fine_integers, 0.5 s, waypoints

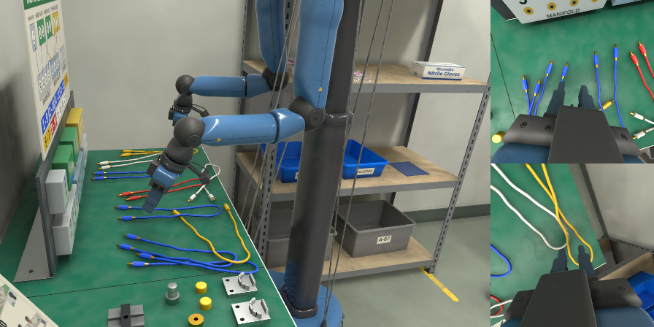R 326 -338 75, 9 -25 -96, -26 -94 21, 24. L 469 223 100, 40 -16 -90, -39 -92 -1, 29. Base. Camera 528 1146 613, -29 -87 -39, -96 28 7
32618,-33832,7512,28776,-3684,1828,2409,46900,22258,10040,29250,-6039,6681,2899,0,0,0

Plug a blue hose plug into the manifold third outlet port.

36618,-33565,10569,29926,2916,4615,2409,50986,12808,6044,30364,-1916,6829,3299,11,5,-3
